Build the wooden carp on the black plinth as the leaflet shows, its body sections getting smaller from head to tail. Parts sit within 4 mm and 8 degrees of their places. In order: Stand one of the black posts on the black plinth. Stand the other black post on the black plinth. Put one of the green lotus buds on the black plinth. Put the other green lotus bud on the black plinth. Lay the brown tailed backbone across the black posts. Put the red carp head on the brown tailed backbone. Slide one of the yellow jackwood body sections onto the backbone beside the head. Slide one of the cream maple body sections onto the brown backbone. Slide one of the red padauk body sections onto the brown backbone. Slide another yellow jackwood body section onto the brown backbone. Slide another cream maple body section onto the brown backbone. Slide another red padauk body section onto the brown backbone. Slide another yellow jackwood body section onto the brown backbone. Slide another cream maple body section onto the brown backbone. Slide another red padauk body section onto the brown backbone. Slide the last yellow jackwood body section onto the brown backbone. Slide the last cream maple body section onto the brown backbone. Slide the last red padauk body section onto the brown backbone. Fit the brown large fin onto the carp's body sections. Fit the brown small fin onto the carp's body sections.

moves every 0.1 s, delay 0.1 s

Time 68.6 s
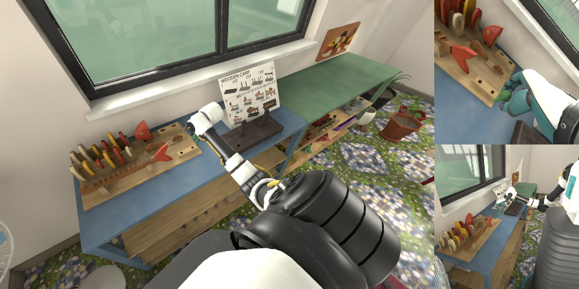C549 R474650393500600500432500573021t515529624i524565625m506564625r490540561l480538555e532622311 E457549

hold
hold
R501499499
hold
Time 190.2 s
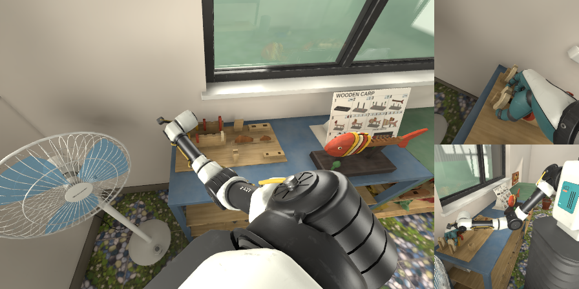C549 R452660404478597497488500599037t515510625i515580625m506544575r490540566l479539560e505618311 E457549

Rt500504500i500495500
R500499499t500504500i500495500
Rt500504500i500501500
Rt500501500i500498500
Rt500505499i500494499m500500498r500500499l500500499
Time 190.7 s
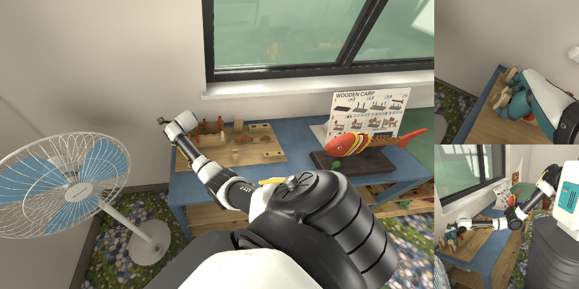C549 R452660404478597497488500599032t515514625i515577626m506544575r490540566l479539560e505618311 E457549

Rt501509499i501488498m500500497r500500497l501500497
Rt501511499i501488498m500500497
Rt500512499i501487498m500500497r500500497l501501497
Rm500500497r500500497
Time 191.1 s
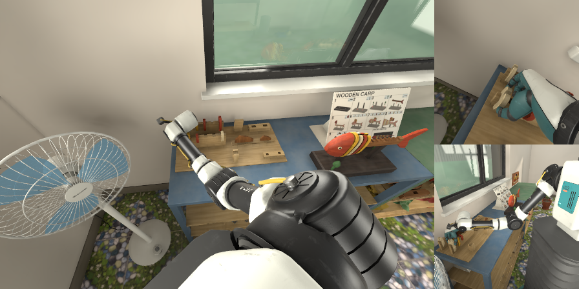C549 R452660404478597497488500599030t515514624i515575625m506544572r490540563l479539557e505618311 E457549

Rm500500497l500500498
R500494498m500500497r500500497l500500498
R500485498
R500476499m500500497r500501497l500501498
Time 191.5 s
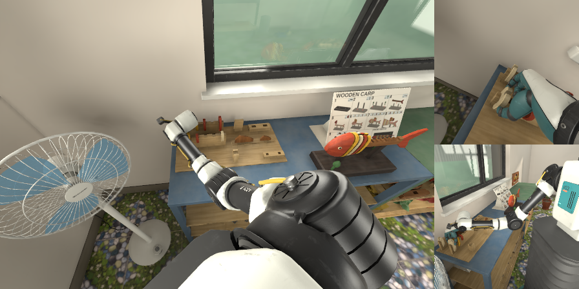C549 R452660404478597497488500599030t515515624i515575625m506544568r490540560l479540554e505618311 E457549

R500468499
R500465499m500500497l500501498
R500462499r499501498
R499458499
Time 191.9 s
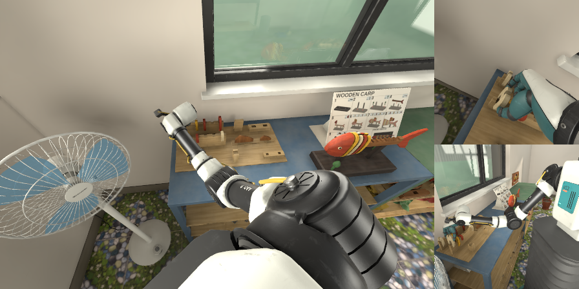C549 R452649404478597497488500599030t514515624i515575625m506544564r490541557l478541552e505618312 E457549

R500451499m500501499r500501499l500501499
R502445500
R506442501500498500500
R510443502500497500500
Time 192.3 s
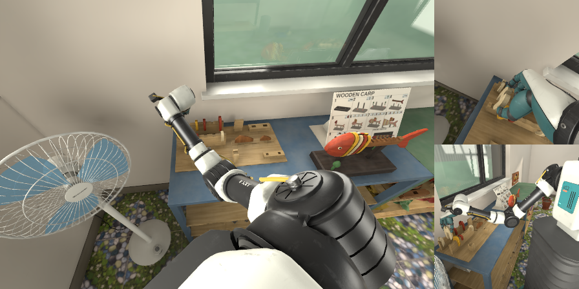C549 R452631404478597498488500599030t514515624i515575625m506545563r490542556l478542551e503614315 E457549

R515444504500495500500
R521446508500494500500
R527450512499492500500
R534461517499489500500
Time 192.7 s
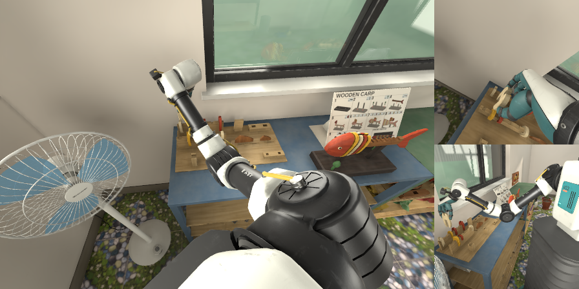C549 R459610407478597496482500598030t514515624i515575625m506545563r490542556l478542551e506608324 E457549

R542476522500487500500
R548489524500485500500
R551495523500485500500
R554497520500484500500
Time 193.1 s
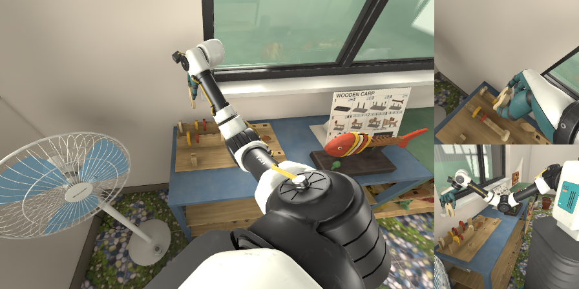C549 R474603415479598492465500594030t514515624i515575625m506545563r490542556l478542551e520599334 E457549

R554498516500485500500
R554498513500486501500
R551498510500487501500
R545497508501488500500
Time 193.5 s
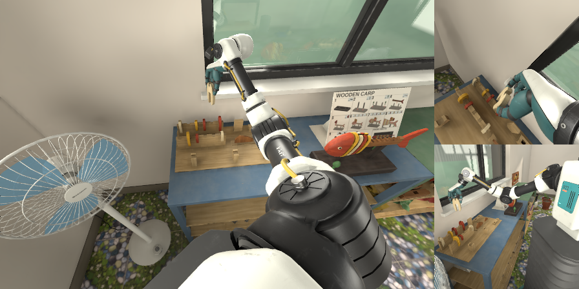C549 R495603422481597487447501585030t514515624i515575625m506545563r490542556l478542551e538591339 E457549

R535497505501491500500
R521497502500494500500
R510498500
hold
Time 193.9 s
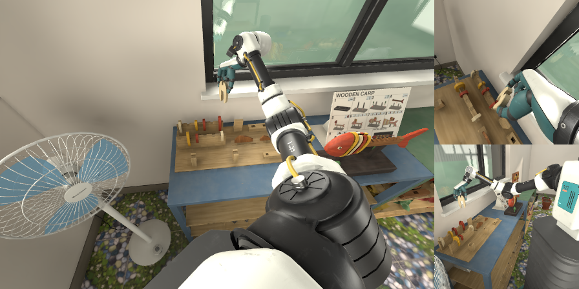C549 R507602424483597486438500578030t514515624i515575625m506545563r490542556l478542551e547585340 E457549

hold
hold
B499499499
B497496494
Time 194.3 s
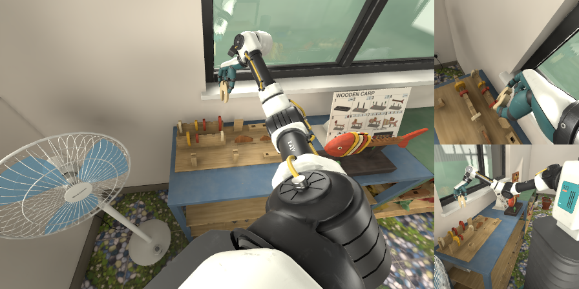C549 R507602424483597486438501578030t514515624i515575625m506545563r490542556l478542551e548584340 E457549

B493492486
B489487479
B485483472
B481479466
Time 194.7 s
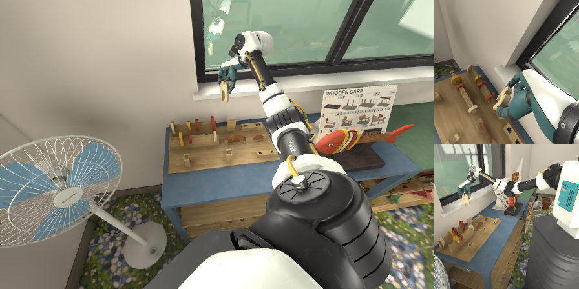C549 R508602424483598486438501578030t514515624i515575625m506545563r490542556l478542551e547584341 E457549

B478476460
B476474455
B474472451
B472470448
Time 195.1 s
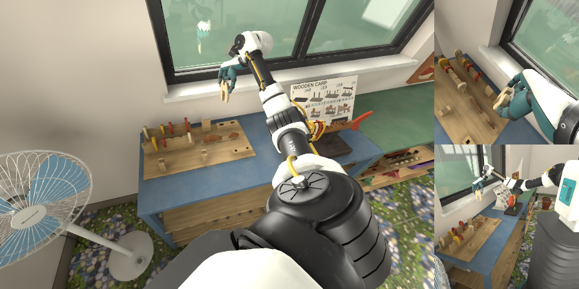C549 R508603424483597485438501578030t514515624i515575625m506545563r490542556l478542551e544584341 E457549

B471468446
B471468446
B471469447
B471469447
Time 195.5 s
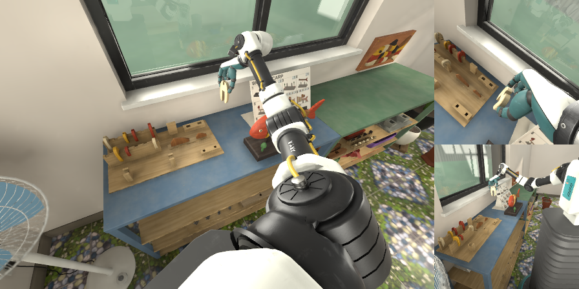C549 R507603424483597485438501578030t514515624i515575625m506545563r490542556l478542551e543584341 E457549

B473470450
B475473454
B477475458
B480478462
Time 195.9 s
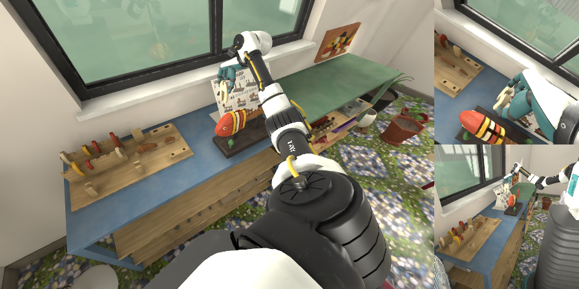C549 R507603424483597485438501578030t514515624i515575625m506545563r490542556l478542551e543585341 E457549

B483481469
B487486476
B491490483
B495494490
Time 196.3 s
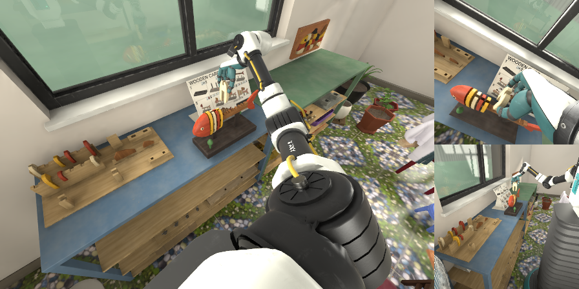C549 R506602424482597486438500578030t514515624i515575625m506545563r490542556l478542551e545585340 E457549

hold
hold
hold
hold
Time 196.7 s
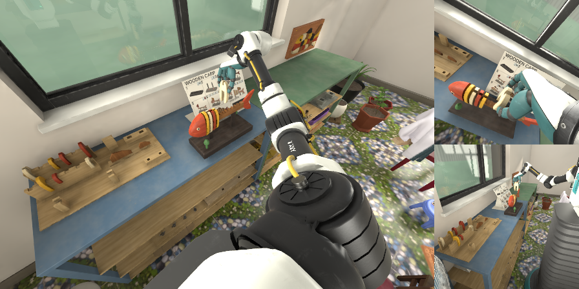C549 R507602424483597486438501578030t514515624i515575625m506545563r490542556l478542551e548585340 E457549

hold
hold
hold
hold
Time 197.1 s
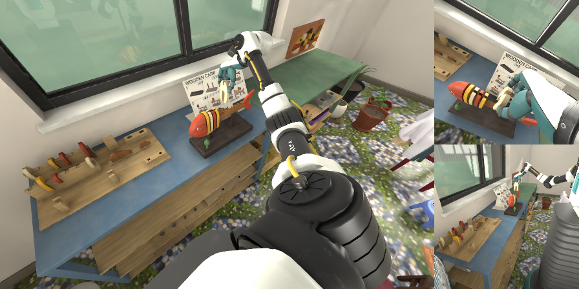C549 R507602424483597486438501578030t514515624i515575625m506545563r490542556l478542551e547584340 E457549

hold
R497508499
R495520501
R491533502500499500500
R489536502
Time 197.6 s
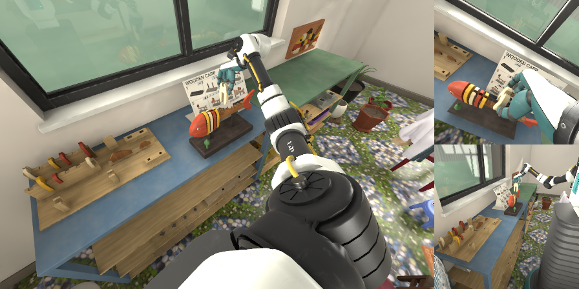C549 R506606425483597485438501578030t514515624i515575625m506545563r490542556l478542551e547586340 E457549

R488531498
R490521495
R493510494
hold
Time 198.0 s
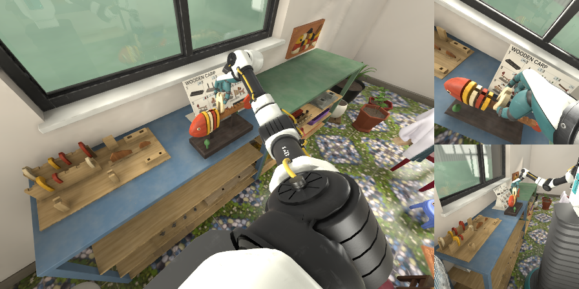C549 R503618425483597485437501578030t514515624i515575625m506545563r490542556l478542551e544591338 E457549

hold
hold
hold
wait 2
R500500498
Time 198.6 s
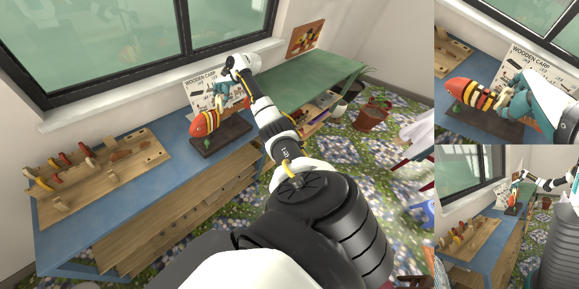C549 R502620425483597485437501578030t514515624i515575625m506545563r490542556l478542551e544592338 E457549

R500502499
R500508498501499500500
R499513498502499498500
R498520496504500495500
